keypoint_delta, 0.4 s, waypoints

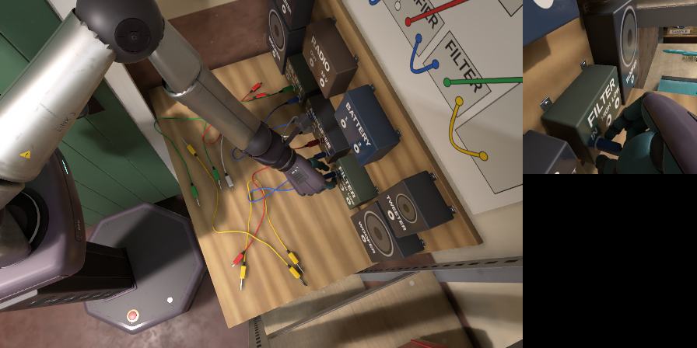R 199 778 252, 64 71 30, 44 -1 -90, 9, tips 14 31 124, 15 66 126, 7 44 65, -10 42 58, -22 41 52. Base. Camera 892, 4 95 30, 100 -4 0

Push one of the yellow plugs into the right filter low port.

R496495498497501503501501495t501497500i500499499m500499505r500499506l500499505 B500500500
